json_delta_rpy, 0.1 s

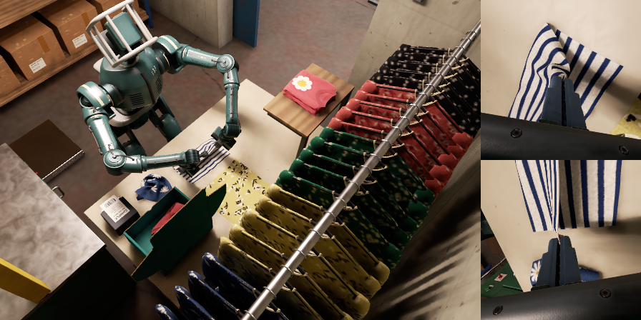R 441 -101 75, -40 1 -92, 92 1 -40, 2. L 458 108 75, -42 -3 -91, 89 15 -42, 2. Base. Camera 1176 -589 1501, -34 42 -84, 75 66 3

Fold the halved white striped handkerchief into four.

{"right": {"position": {"x": 6.7, "y": -0.1, "z": -9.2}, "rotation": {"roll": -0.2, "pitch": 1.9, "yaw": 0.0}, "grip": 0.00}, "left": {"position": {"x": 7.7, "y": -0.1, "z": -9.5}, "rotation": {"roll": 0.1, "pitch": 1.7, "yaw": 0.0}, "grip": 0.00}}
